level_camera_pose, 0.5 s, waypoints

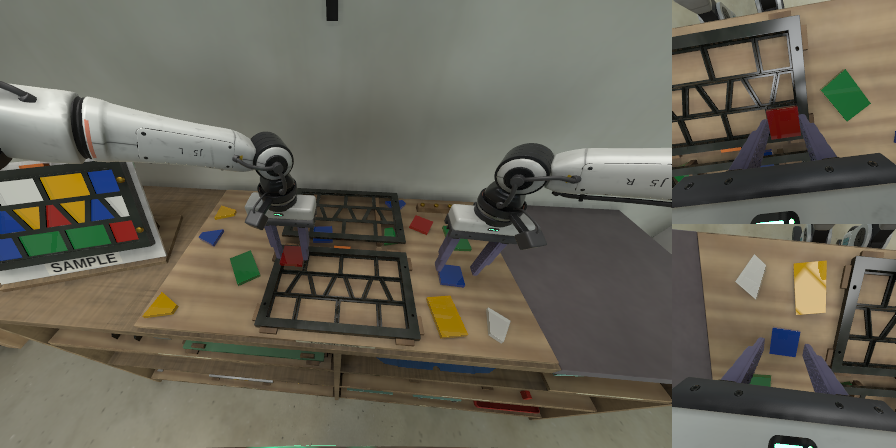R 281 441 291, 0 100 0, -99 0 15, 69. L -106 442 330, 0 100 0, -100 0 8, 54. Base. Head 0 46. Camera 500, 0 72 70, 100 0 0
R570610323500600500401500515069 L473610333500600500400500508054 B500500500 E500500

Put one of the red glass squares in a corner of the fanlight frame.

R570617323 L473614333500600500400500508039
